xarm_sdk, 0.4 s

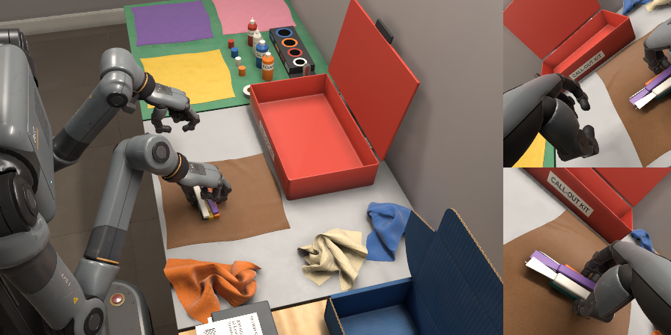R 432 -28 20, 2 -1 -100, 100 0 2, 38, tips 17 19 124, 26 74 125, 6 74 124, -14 43 56. L 403 140 94, 2 -1 -100, -100 -1 -2, 13, tips 17 -26 108, 26 -67 109, 6 -44 74, -13 -41 67. Base. Camera 300 -844 971, 20 67 -72, 96 -28 1
right.set_servo_cartesian([431.8, -28.4, 20.0, 179.0, 0.3, 89.9])
right.set_gripper_position(337)
right.move_thumb(16.9, 19.5, 123.6)
right.move_index(26.0, 74.0, 124.9)
right.move_middle(5.6, 74.1, 124.4)
right.move_ring(-13.6, 42.9, 56.1)
left.set_servo_cartesian([403.0, 140.1, 93.6, -178.7, -0.4, -89.6])
left.set_gripper_position(111)
left.move_thumb(17.0, -26.1, 107.9)
left.move_index(25.8, -66.7, 109.3)
left.move_middle(5.6, -43.6, 74.4)
left.move_ring(-13.1, -40.6, 66.5)
base.move(0.0, 0.0, 0.0)

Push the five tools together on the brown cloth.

right.set_servo_cartesian([441.8, -28.3, 20.2, 179.0, 0.3, 88.9])
right.set_gripper_position(204)
right.move_thumb(17.7, 27.3, 122.6)
right.move_index(26.0, 69.5, 123.7)
right.move_middle(5.6, 71.1, 123.6)
right.move_ring(-13.4, 42.1, 56.8)
left.set_servo_cartesian([403.0, 139.9, 93.7, -178.7, -0.4, -89.6])
left.set_gripper_position(113)
left.move_thumb(17.8, -25.7, 107.4)
left.move_index(25.1, -66.8, 109.3)
left.move_middle(5.6, -43.6, 74.6)
left.move_ring(-13.2, -40.6, 66.6)
